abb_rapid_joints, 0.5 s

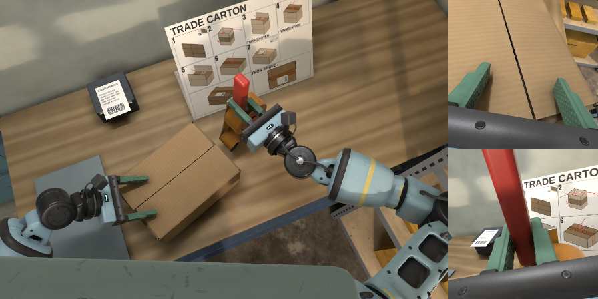R joints 62 76 -62 124 -34 -28 109, 550 -295 254, 94 34 -1, 34 -94 -2, 22. L joints 74 35 -68 104 99 -50 -43, 442 -10 134, -6 -84 -55, -100 6 2, 80. Torso joints 463. Base. Camera 201 -132 967, 32 -12 -94, -36 -93 -1
T_ROB_R: MoveAbsJ [62.3,75.6,-61.9,124.0,-34.0,-28.3,108.5], vmax, fine, tool0;
T_ROB_R: g_MoveTo 21.8;
T_ROB_L: MoveAbsJ [74.5,35.3,-68.0,104.0,98.7,-50.2,-42.8], vmax, fine, tool0;
T_ROB_L: g_MoveTo 80.1;
Set_torso [463.0];
Set_base [0.0,0.0,0.0];

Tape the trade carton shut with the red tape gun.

T_ROB_R: MoveAbsJ [62.1,73.0,-63.1,127.8,-31.8,-33.7,103.8], vmax, fine, tool0;
T_ROB_R: g_MoveTo 0.0;
T_ROB_L: MoveAbsJ [72.4,34.5,-68.7,101.6,98.2,-49.7,-45.5], vmax, fine, tool0;
T_ROB_L: g_MoveTo 80.0;
Set_base [0.1,-0.2,0.0];
